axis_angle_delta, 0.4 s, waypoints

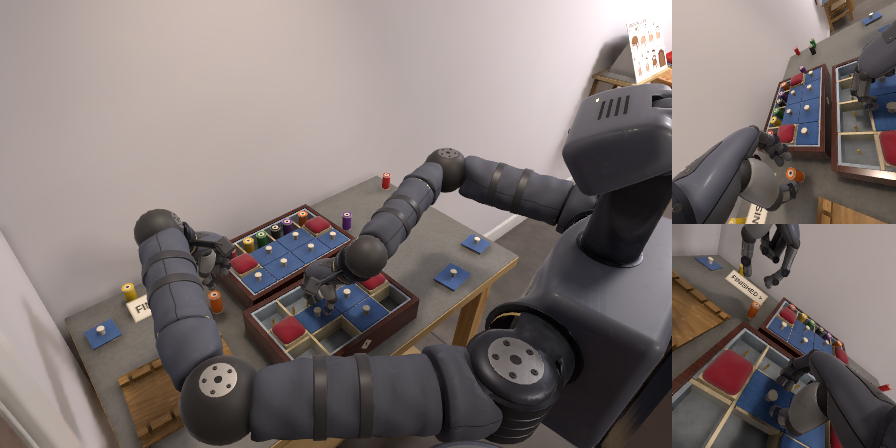R 464 148 89, 1 3 -100, 99 -12 1, 28, tips 15 25 124, 24 69 125, 6 67 125, -10 42 60, -21 39 54. L 627 283 153, 0 0 -100, -50 87 0, 28, tips 15 -26 124, 24 -69 125, 6 -69 126, -10 -40 66, -22 -39 59. Base. Camera 11 584 776, 55 -58 -60, -73 -69 0

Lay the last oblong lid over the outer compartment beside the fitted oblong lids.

right position: 1.7 -8.2 2.6; rotation: -0.84 0.55 0.07 0.7; gripper: 2.9; thumb: 0.0 0.0 0.0; index: 0.0 0.0 0.0; middle: 0.0 0.1 0.0; ring: 0.0 -0.1 0.6; little: 0.1 0.0 0.3
left position: -0.8 -1.5 -0.1; gripper: 2.8; thumb: 0.0 0.0 0.0; index: 0.0 0.0 0.0; middle: 0.0 0.0 0.0; ring: 0.0 0.0 -0.1; little: 0.0 0.0 0.0
base: 0.0 0.0 0.0
